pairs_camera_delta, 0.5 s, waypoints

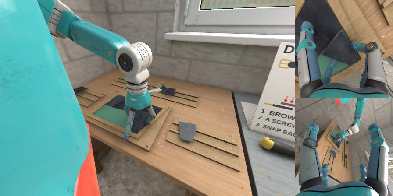R 262 93 53, -84 -25 49, 51 -69 52, 126, tips 0 -73 123, 72 0 123, 0 72 123, -72 0 123. L -27 76 400, 2 81 58, 91 23 -35, 49, tips 0 30 123, 82 0 119, 0 -32 123, -86 0 117. Base. Head 54 34. Camera 313, 0 -82 -57

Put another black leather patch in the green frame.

R: position x=+0 y=+0 z=+0 | L: position x=+0 y=+1 z=-1 grip=+4 thumb thumb_x=+0 thumb_y=+3 thumb_z=+0 index index_x=+0 index_y=+0 index_z=+0 middle middle_x=+0 middle_y=-3 middle_z=+0 ring ring_x=-1 ring_y=+0 ring_z=-1 | base forward=+0 left=+0 turn_left=+0.0
